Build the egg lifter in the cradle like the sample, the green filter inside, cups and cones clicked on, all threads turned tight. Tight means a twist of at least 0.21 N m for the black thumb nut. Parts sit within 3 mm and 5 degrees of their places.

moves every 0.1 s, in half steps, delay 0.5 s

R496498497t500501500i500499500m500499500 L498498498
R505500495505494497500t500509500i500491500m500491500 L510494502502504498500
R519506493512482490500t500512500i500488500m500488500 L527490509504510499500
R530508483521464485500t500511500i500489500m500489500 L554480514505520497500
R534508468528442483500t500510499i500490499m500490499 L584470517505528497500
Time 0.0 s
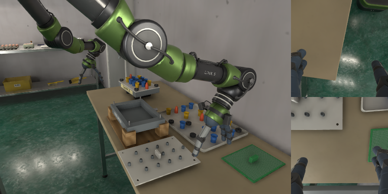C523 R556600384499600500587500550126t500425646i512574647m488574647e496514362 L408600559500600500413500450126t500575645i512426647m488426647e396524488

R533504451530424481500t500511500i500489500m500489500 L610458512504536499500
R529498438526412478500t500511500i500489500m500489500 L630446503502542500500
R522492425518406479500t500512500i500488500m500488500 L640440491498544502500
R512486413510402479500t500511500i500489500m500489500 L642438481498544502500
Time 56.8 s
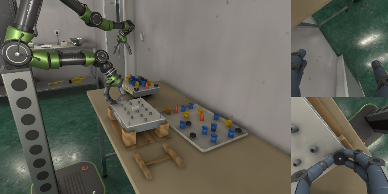C523 R458606487495600502403495524017t500482644i512516646m488516646e373535443 L449574682500600500402499518126t500575645i512426647m488426647e406505617

R498498498500552500500
R498498498500552500500
R498498498500552500500
R498498498500550500500
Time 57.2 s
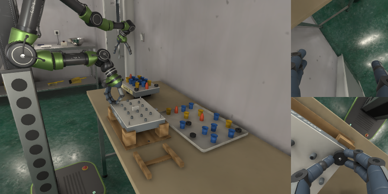C523 R458606487496600503414495551017t500482644i512516646m488516646e377536443 L449574682499600500402499518126t500575645i512426647m488426647e406506617

R498498498500542500500
R498498500500532500500
R498498500500524500500
R498498500500520500500
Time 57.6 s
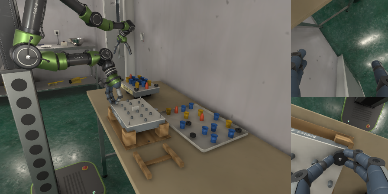C523 R458606487497600504429495571017t500482644i512516646m488516646e380538445 L449574682499600500402499518126t500575645i512426647m488426647e406506617

R498498498500518500500
R500498498500518500500
hold
R500498500
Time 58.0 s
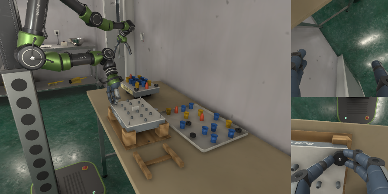C523 R458606487498600504447495584017t500482644i512515646m488516646e382539446 L449574682500600500402499518126t500575645i512426647m488426647e406506617

hold
hold
hold
R500494500t500519492i500483493m500483493
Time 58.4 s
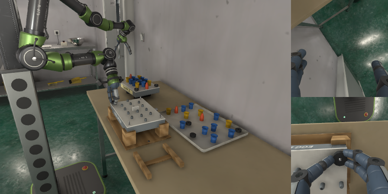C523 R458606487498600505455495589017t500482644i512515646m488516646e383539447 L449574682500600500402499518126t500575645i512426647m488426647e406505617

R500488500t500499500i500499500m500499500
R500476500t500499500i500501500m500501500
R507462497t500498500i500503500m500502500
R533450484t500498499i500503499m500503499
R567448465500496500500t500492501i500510500m500510500
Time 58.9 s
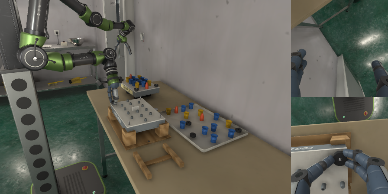C523 R458606487498600505456495590018t500481644i512515646m488517646e383539447 L449574682500600500402499518126t500575645i512426647m488426647e406505617

R607456450498492500500t500493501
R633466437498490500500i500508500
R651478432498488500500t500497501i500504500
R656486427498488500500
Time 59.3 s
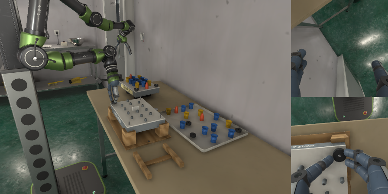C523 R461600486498600505457495590024t500478644i512519646m488519646e383539448 L449574682500600500402499518126t500575645i512426647m488426647e406505617

R658490425498488498500
R658494425498488498500
R658496425498488498500
R658498427498488498500
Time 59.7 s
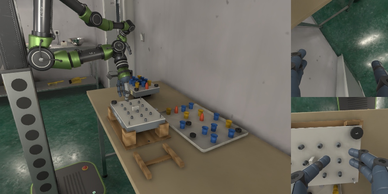C523 R482595477497600505452495587038t500472645i512527646m488527647e391543460 L449574682500600500402500518126t500575645i512426647m488426647e406505617

R658502427500488498500
R659506429500488498500
R659510429500488498500
R657516431498488498500
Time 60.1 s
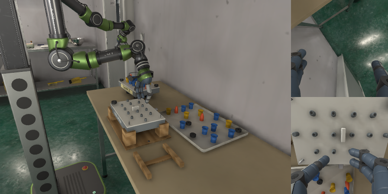C523 R505594467497600504447495585039t500471645i512528646m488528647e411544467 L449574682500600500402499518126t500575645i512426647m488426647e406506617

R648524433498488498500
R635534441498490498500
R602542455500492498500
R566546471500494498500
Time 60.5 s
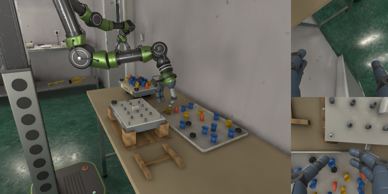C523 R534595455497600504441495580039t500471646i512528646m488528647e435540466 L449574682500600500402499518126t500575645i512426647m488426647e406506617

R533534488
hold
R500506500
hold
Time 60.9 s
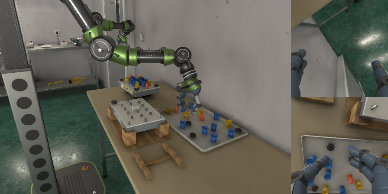C523 R553600446497600504437495577039t500471646i512528646m488528647e458530463 L449574682499600500402499518126t500575645i512426647m488426647e406506617

hold
hold
hold
R498498502
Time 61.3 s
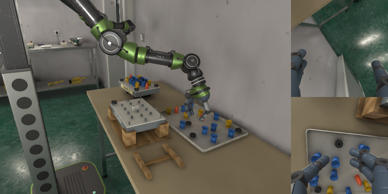C523 R558605444497600504436495576039t500471646i512528646m488528647e464525462 L449574682499600500402499518126t500575645i512426647m488426647e406506617

hold
R496496501
R496496501
hold
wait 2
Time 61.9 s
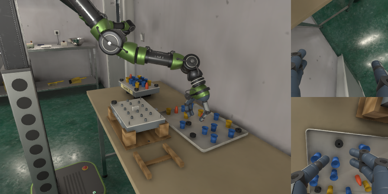C523 R558605444497600504436495576039t500471646i512528646m488528647e464525462 L449574682499600500402499518126t500575645i512426647m488426647e406506617

R498502500 L496502499
R498516500e506514501 L496516499e506510503
R498534500e506532501 L496534497e506528503
R496550499e506546501 L496550497e506544503
R498556500e506550501 L498556498e506546503
R498550500e506552501 L498550500e504548503
R498536500e504540501 L498536500e504538503
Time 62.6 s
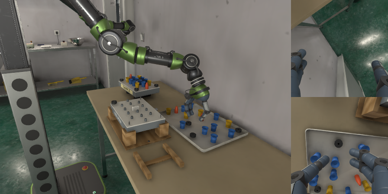C523 R558605445497600504436495576039t500471646i512528646m488528647e464526462 L449575682499600500402499518126t500575645i512426647m488426647e406506617

hold
hold
hold
hold
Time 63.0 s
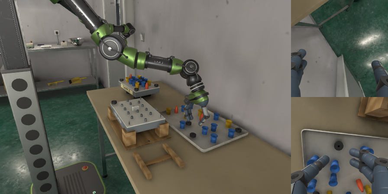C523 R558614445497600504436495576039t500471646i512528646m488528647e464534462 L449584682499600500402499518126t500575645i512426647m488426647e406515617

hold
hold
R498514500
R496530499
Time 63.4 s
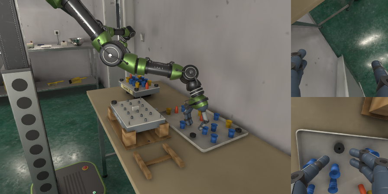C523 R558617445497600504436495576039t500471646i512528646m488528647e464538462 L449586682500600500402499518126t500575645i512426647m488426647e406518617

R496546499
R498552500
R498552500
R498546500 L496498497
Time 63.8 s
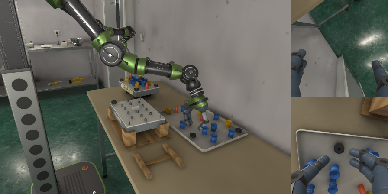C523 R558618445497600504436495576039t500471646i512528646m488528647e464537462 L449586682499600500402499518126t500575645i512426647m488426647e406518617

R496532501
hold
hold
hold
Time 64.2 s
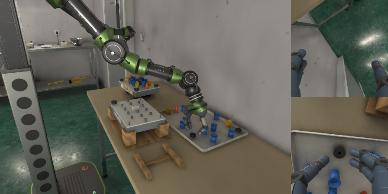C523 R558625445497600504436495576039t500471646i512528646m488528647e468534461 L449586682499600500402499518126t500575645i512426647m488426647e406518617

hold
hold
R496500499500502502500t500505500i500495500m500495500
hold
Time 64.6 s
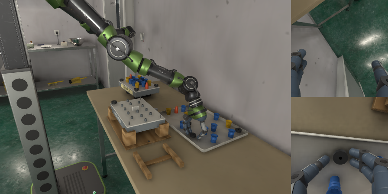C523 R558629445498600504436496576039t500471645i512528646m488528647e472531461 L449586682500600500402499518126t500575645i512426647m488426647e406518617

Rm500495500
Rt500505500i500495500m500495500
Rt500505500i500495500m500495500
Ri500495500m500495500
Rt500505500i500495500m500495500
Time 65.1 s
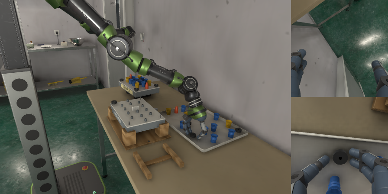C523 R558629445497600503436496577036t500473645i512526646m488526647e473530461 L449586682499600500402499518126t500575645i512426647m488426647e406518617

Rt500499500i500501500m500495500
Rt500499500i500501500m500495500
R492496501m500495500
R492476499t500502499i500497499m500498499
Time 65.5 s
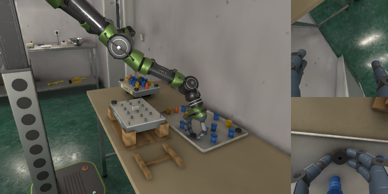C523 R558629445497600503436496577024t500478645i512520647m488519647e473530461 L449586682499600500402499518126t500575645i512426647m488426647e406518617

R488452498500498500500t500508498i500493498m500496498
R476422496t500511497i500492498m500495498
R460400495500496500500t500508498i500494499m500496498
R436388493500494500500t500508498i500493498m500494498
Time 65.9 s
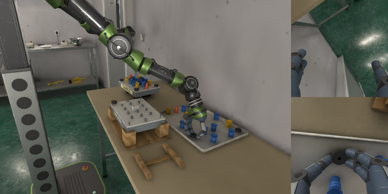C523 R558629445497600503436496577023t500478645i512520647m488515647e473530461 L449586682499600500402499518126t500575645i512426647m488426647e406518617

R406386489500490500500t500509497i500492497m500493497
R377394486502488500500t500510497i500491497m500492497
R355410482502486500500t500511496i500490497m500491497
R341426479502484502500
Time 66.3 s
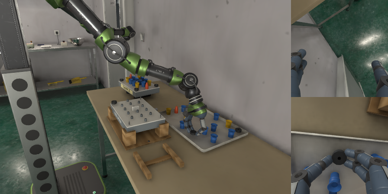C523 R556622444497600503436496577020t500480645i512519646m488515647e462539462 L449586681499600500402499518126t500575645i512426647m488426647e406518617

R333442478500484502500
R327456479500482502500
R325468478500482502500
R327478477500484502500
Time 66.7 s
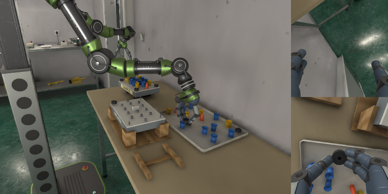C523 R542604442498600503432496573019t500480645i512519646m488514646e442550462 L449586682499600500402499518126t500575645i512426647m488426647e406518617

R335486478500484502500
R355490482500486502500
R385494485500488502500
R423496490
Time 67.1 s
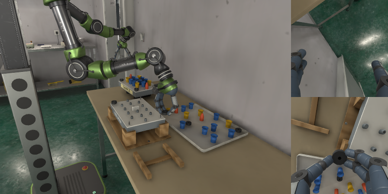C523 R515595439497600503425496567019t500480645i512519646m488514646e417556464 L449586681499600500402499518126t500575645i512426647m488426647e406518617

R457500492
R482500497
L498498498
hold
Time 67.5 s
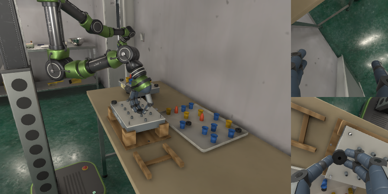C523 R490593435497600502420496560019t500480645i512519646m488514646e395556470 L449586682500600500402499518126t500575645i512426647m488426647e406518617

hold
hold
hold
R499500496
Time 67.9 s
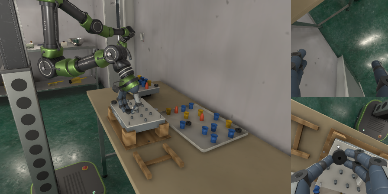C523 R483592434496600502419496558019t500480645i512519646m488514646e391555472 L449586682500600500402499518126t500575645i512426647m488426647e406518617

hold
hold
hold
hold
R498522500499500504500
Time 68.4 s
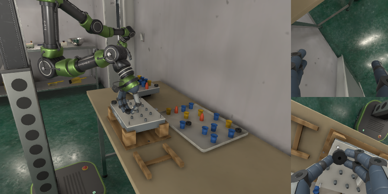C523 R483592434496600502419495558019t500480645i512519646m488514646e391555472 L449586682499600500402499518126t500575645i512426647m488426647e406518617

R500542500499500506500i500489496
R502556500499500508500
R502558500499500506500
R500552500
R500544498
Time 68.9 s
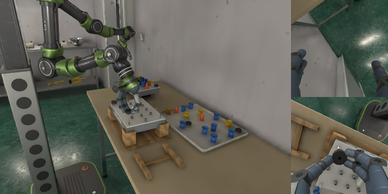C523 R483593434496600502419495558019t500480645i512519646m488514646e391555472 L449586682500600500402499518126t500575645i512426647m488426647e406518617

R498528498
hold
hold
hold
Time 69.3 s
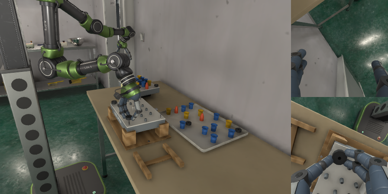C523 R483602434492600502419492558019t500480645i512518646m488514646e392555471 L449586682499600500402499518126t500575645i512426647m488426647e406518617

hold
R498502498t500505498i500495498m500496498
R498500498t500499500i500499500m500499500
R498498498t500498500i500501500m500501500
